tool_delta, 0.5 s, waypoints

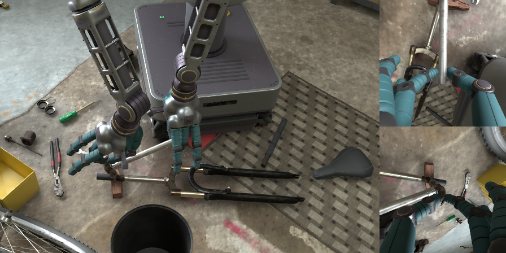R -207 1212 858, -30 95 12, -92 -26 -29, 4, tips 0 -17 231, 37 125 232, 0 15 235, -37 124 232. L 29 1204 953, -7 100 -3, -36 1 93, 14, tips 0 22 231, 37 -125 232, 0 -19 234, -37 -125 232. Camera 1402, 5 76 65, 100 -7 0

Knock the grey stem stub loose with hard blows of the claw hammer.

R495503479492501502496t500521489i500500500m500477490r500501500 L499501500499510500487t500483493i500500500m500529487r500500500
